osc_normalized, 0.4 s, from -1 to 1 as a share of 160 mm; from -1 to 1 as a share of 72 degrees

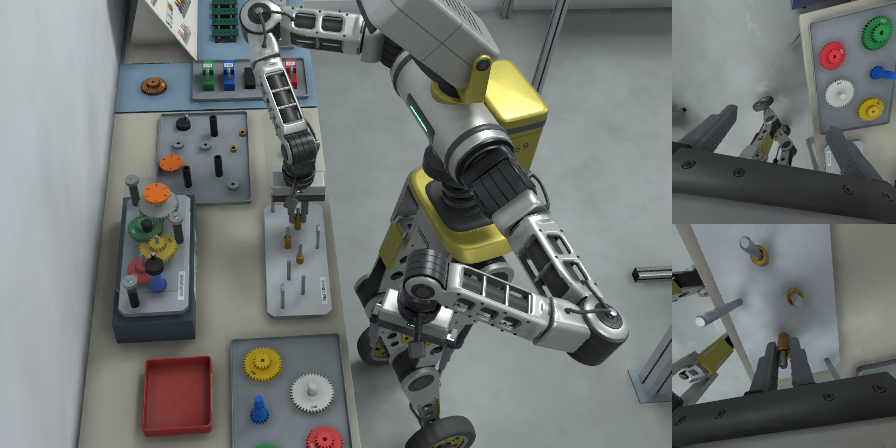R 318 -101 901, 0 0 -100, 96 -29 0, 15. L 297 394 1092, 0 0 -100, 77 -64 0, 110. Base. Camera 726 1016 2261, -27 -60 -76, -93 36 5

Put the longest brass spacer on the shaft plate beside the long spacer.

[0.001, 0.000, 0.000, -0.002, 0.006, 0.000, 0.42, 0.000, 0.000, 0.000, 0.000, 0.000, 0.000, -1.00, 0.000, 0.000, 0.000]
